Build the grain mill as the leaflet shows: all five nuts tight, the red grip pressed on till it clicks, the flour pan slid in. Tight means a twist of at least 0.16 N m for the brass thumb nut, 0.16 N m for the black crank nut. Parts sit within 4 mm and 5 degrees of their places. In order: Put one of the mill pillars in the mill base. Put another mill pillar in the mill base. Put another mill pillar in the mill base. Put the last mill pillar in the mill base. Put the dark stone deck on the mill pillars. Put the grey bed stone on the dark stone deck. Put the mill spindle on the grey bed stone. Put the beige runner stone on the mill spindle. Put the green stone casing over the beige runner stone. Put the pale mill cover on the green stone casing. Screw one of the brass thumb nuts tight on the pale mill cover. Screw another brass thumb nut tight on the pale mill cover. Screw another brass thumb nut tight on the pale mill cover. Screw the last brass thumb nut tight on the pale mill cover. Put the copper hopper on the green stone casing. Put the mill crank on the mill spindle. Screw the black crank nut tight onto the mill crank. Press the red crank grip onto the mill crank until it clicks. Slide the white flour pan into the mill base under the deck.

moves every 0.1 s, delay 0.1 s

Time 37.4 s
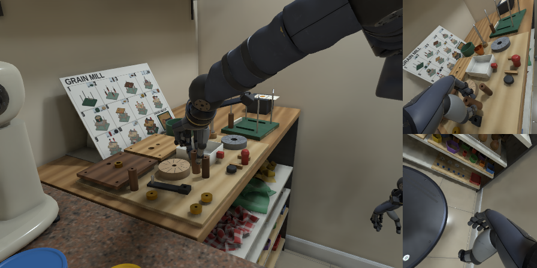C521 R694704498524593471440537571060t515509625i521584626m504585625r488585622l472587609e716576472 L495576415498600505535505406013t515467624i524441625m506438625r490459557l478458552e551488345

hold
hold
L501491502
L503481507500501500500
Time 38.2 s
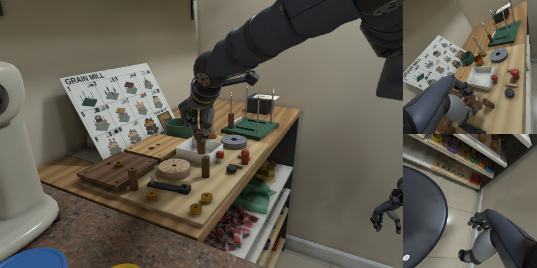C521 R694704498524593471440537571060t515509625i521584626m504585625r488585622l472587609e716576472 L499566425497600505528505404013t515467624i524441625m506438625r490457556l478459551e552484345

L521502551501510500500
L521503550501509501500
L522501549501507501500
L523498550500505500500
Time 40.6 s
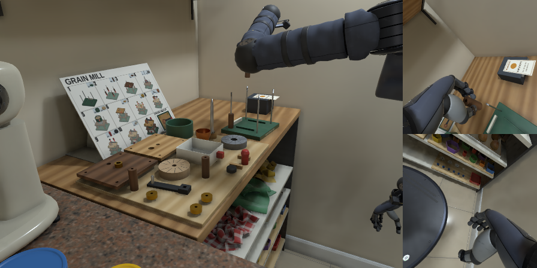C521 R694704498524593471440537571060t515509625i521584626m504585625r488585622l472587609e716577472 L548538551492600503548506412012t515467623i524442625m506438625r490457556l478459551e534519455

L500511503501498501500
hold
hold
hold
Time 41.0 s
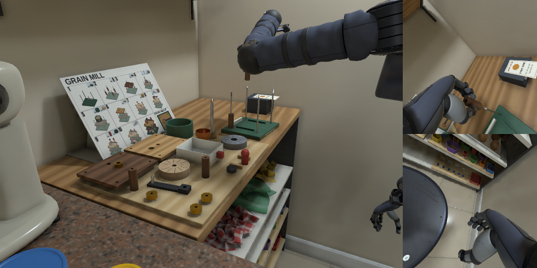C521 R694704498524593471440537571060t515509625i521584626m504585625r488585622l472587609e717577472 L548542553491600503550507414012t515467623i524442625m506438625r490457556l478459551e536520458

L500507500
L500514499501500499500
L500515499501500498500e498506495
L499511499
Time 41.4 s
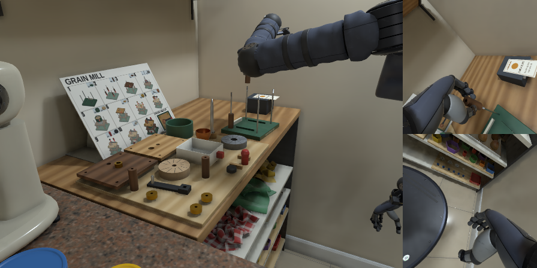C521 R694704498524593471440537571060t515509625i521584626m504585625r488585622l472587609e717577472 L548545553492600504550507414012t515467623i524442625m506438625r490457556l478459551e536522457

L500508500
L501508500
L501508500
L500509500
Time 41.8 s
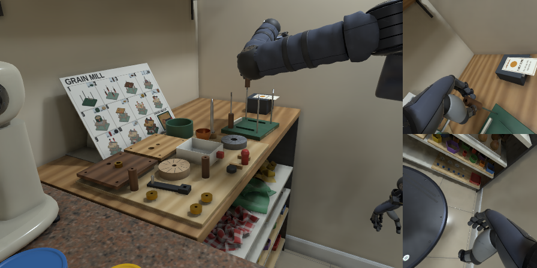C521 R694704498524593471440537571060t515509625i521584626m504585625r488585622l472587609e717577472 L548549553493600504550507414012t515467623i524442625m506438625r490457556l478459551e536523456

L499508500
L500507500
L500505500
hold
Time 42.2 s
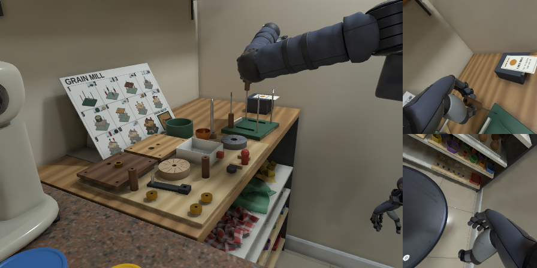C521 R694704498524593471440537571060t515509625i521584626m504585625r488585622l472587609e717577472 L548553553493600504550507414012t515467623i524442625m506438625r490457556l478459551e536525456

hold
hold
L500506499
L501513499
L500520500501500498500
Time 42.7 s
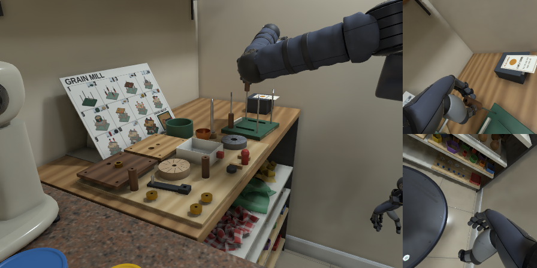C521 R694704498524593471440537571060t515509625i521584626m504585625r488585622l472587609e717577472 L548554553493600504550507414012t515467623i524442625m506438625r490457556l478459551e536526455

L499524500503500495500
L498526498506500491500
L497526498508500487500
L497526498508501485500
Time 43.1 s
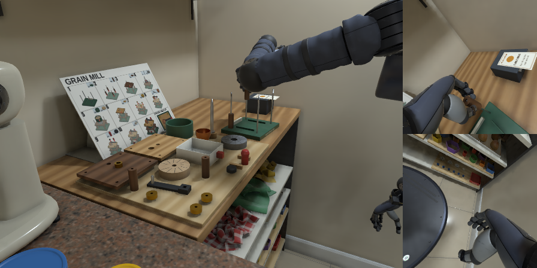C521 R694704498524593471440537571060t515509625i521584626m504585625r488585622l472587609e717577472 L548562553498600507551507414012t515467623i524442625m506438625r490457556l478459551e536533451

L498527498508500486500e499518479
L498528498507500489500
L499529499504500493500
L499524499502500497500
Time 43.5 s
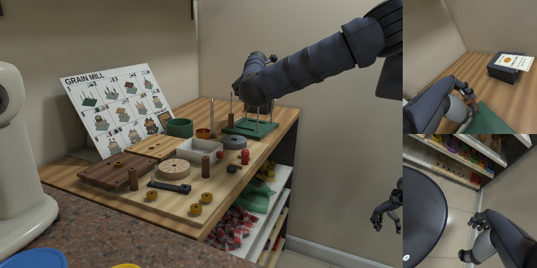C521 R694704498524593471440537571060t515509625i521584626m504585625r488585622l472587609e716576472 L548575552520596520552507415012t515467623i524442625m505438624r490457556l478459551e536541443

L500517499501500499500
L500512499
L500509499
L500505500t500487496i498507498m500510496
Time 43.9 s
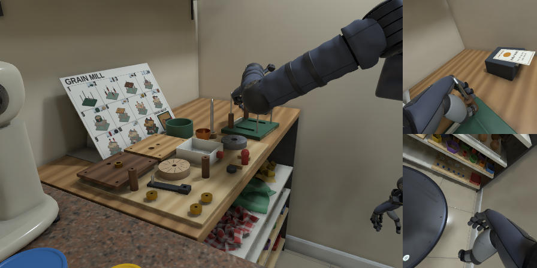C521 R694704498524593471440537571060t515509625i521584626m504585625r488585622l472587609e716577472 L548584552523595522552507415012t515467623i524442625m505438624r490457556l478459551e538545441

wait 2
L500500499t500490497i499505498m500508497
Lt500496499i500502499m500503499
Lt500501500i500499500m500499500
Lt500502500i500498500m500498500
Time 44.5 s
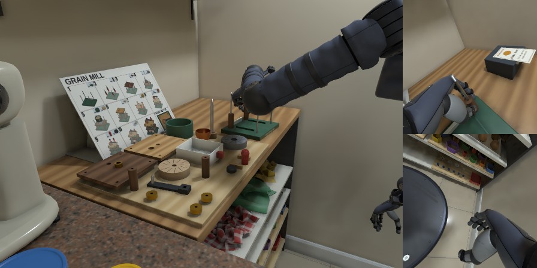C521 R694704498524593471440537571060t515509625i521584626m504585625r488585622l472587609e716577472 L548585552523595522552507415012t514467623i524442625m506438624r490457556l478459551e538545441

Lt500503500i500497500m500497500
Lt500504500i500496500m500496500
Lt500508500i500488499m500491500r500502504l500501504
Lt501507501i500489500m500494501r500501504l500501503
Lt501506500i500493500r500502507l501502506
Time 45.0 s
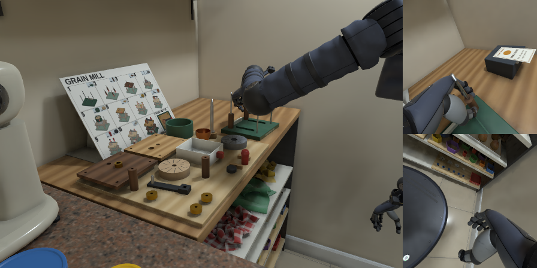C521 R694704498524593471440537571060t515509625i521584626m504585625r488585622l472587609e716577472 L548585552523595522552507415024t514473624i524435625m506432625r490458557l478459551e538545441

Lt500503500m501499500l500500503
Lt500502500r500500504l500500503
Lr500500502l500500502
Lr500500502
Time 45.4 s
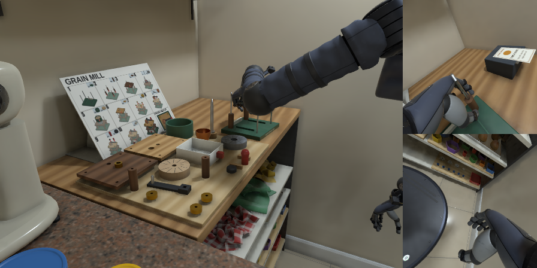C521 R694704498524593471440537571060t515509625i521584626m504585625r488585622l472587609e716577472 L548585552523595522552507415036t515479624i524428625m506428625r490459564l478460557e538545441

hold
Lr500500502l501500501
hold
L500498500
L500490500l500501501
L500480500
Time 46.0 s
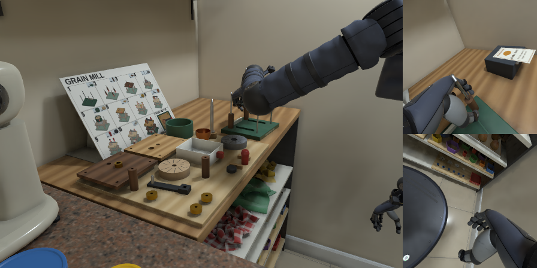C521 R694704498524593471440537571060t515509625i521584626m504585625r488585622l472587609e716577472 L548584552523595522552507415036t515479624i524428625m507428625r490459566l479460559e538545441

L500466500
L500454500
L500448500e489476507
L500446499500499500500
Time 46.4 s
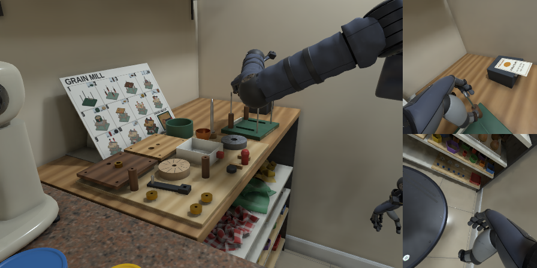C521 R694704498524593471440537571060t515509625i521584626m504585625r488585622l472587609e716577472 L548568552523595522552507415036t515479624i524428625m507428625r490459566l478461560e536540442

L500446496499495501500
L500448490498490501500
L499454478498486502500
L497463465498484503500
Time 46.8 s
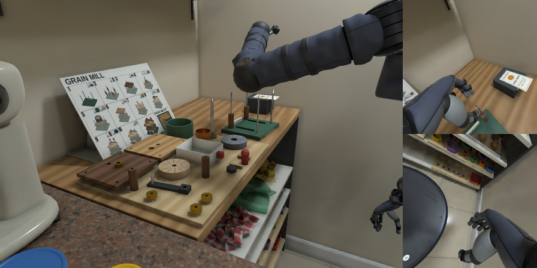C521 R694704498524593471440537571060t515509625i521584626m504585625r488585622l472587609e716577472 L548545549519595523561507421036t515479624i524428625m507428625r490459566l478461560e532530445

L496476454497483502500e487488482
L494487448497483502500
L491495447497484502500
L489499447496485501500
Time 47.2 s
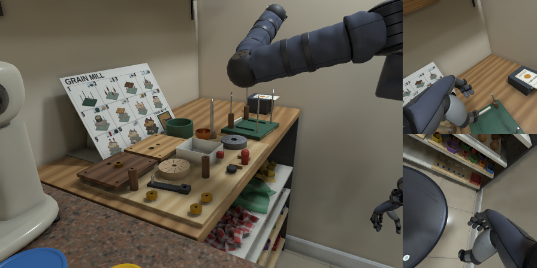C521 R694704498524593471440537571060t515509625i521584626m504585625r488585622l472587609e716577472 L545536529509597524578508438036t515479624i524428625m507428625r490459566l478461560e527525438

L486501448496485501500
L483501448496484501500e489490466
L479501449496484501500e486476460
L476502451496483501500e487469457
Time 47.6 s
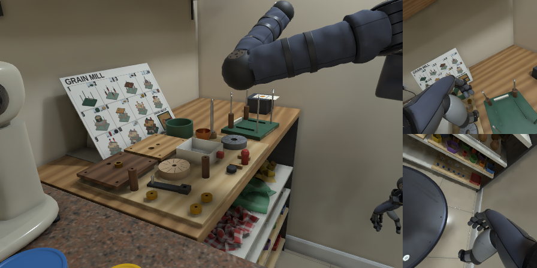C521 R694704498524593471440537571060t515509625i521584626m504585625r488585622l472587609e716577472 L539536507502598521590507458036t515479624i524428625m507428625r490459566l478461560e523524425

L474503452496483500500e492473457
L473502453496483500500e496477458
L472503454496484500500e500482459
L472503454496484500500e503488459
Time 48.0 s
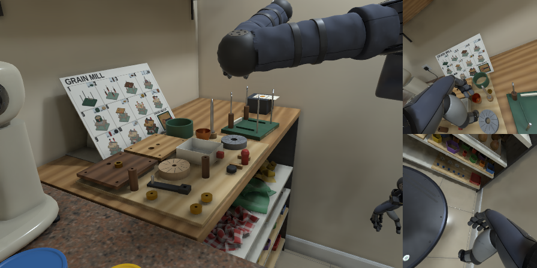C521 R694704498524593471440537571060t515509625i521584626m504585625r488585622l472587609e716577472 L527536486497599516598506482036t515479624i524428625m507428625r490459566l478461560e519512406

L473505454496484500500e506493461
L474507453497484500500e509494460
L476510453497484500500e511493460
L477511453496485500500
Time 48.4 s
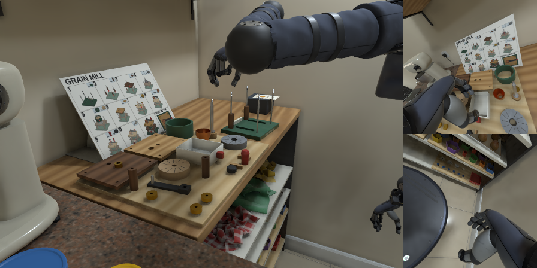C521 R694704498524593471440537571060t515509625i521584626m504585625r488585622l472587609e716576472 L515539465494599510600506506036t515479624i524428625m507428625r490459566l478461560e521508387

L479514453496486499500
L481517453497486499500
L483521454497486499500
L485527457497486500500
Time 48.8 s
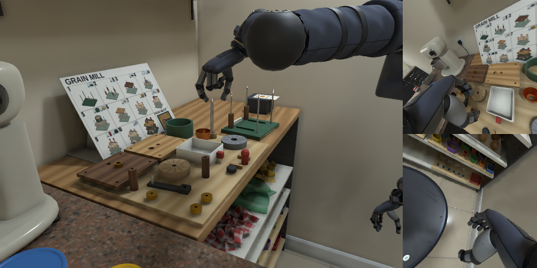C521 R694704498524593471440537571060t515509625i521584626m504585625r488585622l472587609e716576473 L507546444494600504596505527036t515479624i524428625m507428625r490459566l478461560e528505370

L488535463497487499500
L490541471497488499500
L492545480498490499500
L495545488498492499500
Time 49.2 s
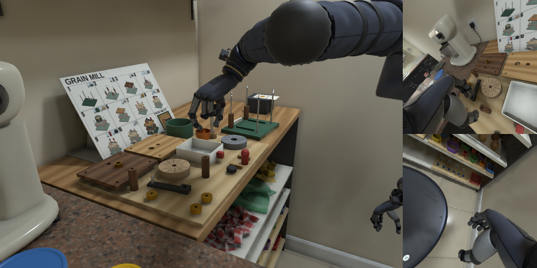C521 R694704498524593471440537571060t515509625i521584626m504585625r488585622l472587609e716576473 L502562429495600499590505544036t515479624i524428625m507428625r490459566l478461560e534502361

L498535494499494500500
L500523498
L500510499500499500500
L501503500
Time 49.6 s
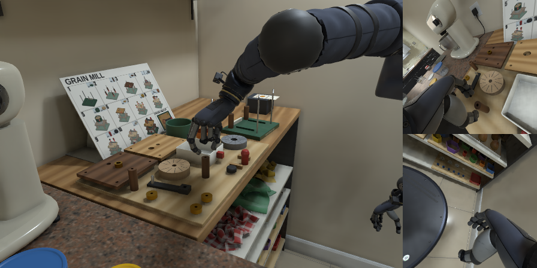C521 R694704498524593471440537571060t515509625i521584626m504585625r488585622l472587609e716576473 L501575426495600498586505550036t515479624i524428625m507428625r490459566l478461560e532505363

hold
hold
L500506502
L499512504
L499517504
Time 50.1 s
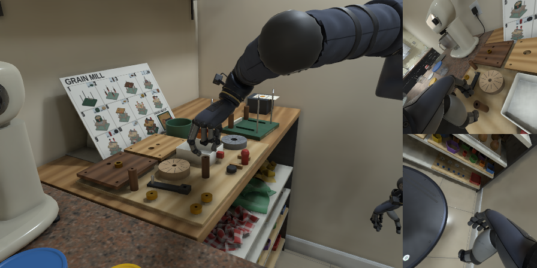C521 R694704498524593471440537571060t515509625i521584626m504585625r488585622l472587609e716576473 L501576426496600498586505550036t515479624i524428625m507428625r490459566l478461560e532506364

L500518502
L501517500
L500513500
L500508500
